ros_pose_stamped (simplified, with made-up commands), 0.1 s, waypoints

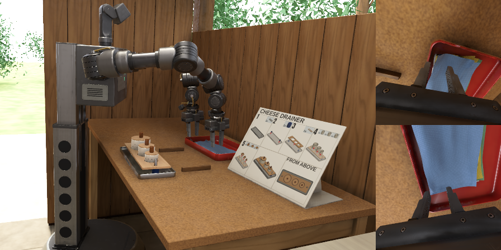R 615 -155 65, 7 4 -100, 87 49 9, 36. L 506 32 65, 8 5 -100, 86 50 9, 36. Base. Camera 430 -1725 458, 3 98 -19, 100 -2 6
right_pose: {position: {x: 0.6149, y: -0.1550, z: 0.0649}, orientation: {x: 0.502, y: 0.864, z: 0.038, w: 0.020}}
right_gripper: {position: 0.0356}
left_pose: {position: {x: 0.5064, y: 0.0318, z: 0.0651}, orientation: {x: 0.501, y: 0.864, z: 0.039, w: 0.023}}
left_gripper: {position: 0.0356}
base: {forward: 0.0000, left: 0.0000, turn_left: 0.000}

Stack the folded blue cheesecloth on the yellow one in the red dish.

right_pose: {position: {x: 0.6157, y: -0.1542, z: 0.0788}, orientation: {x: 0.501, y: 0.864, z: 0.040, w: 0.022}}
left_pose: {position: {x: 0.5083, y: 0.0321, z: 0.0797}, orientation: {x: 0.501, y: 0.864, z: 0.039, w: 0.024}}
base: {forward: -0.0002, left: 0.0000, turn_left: -0.001}
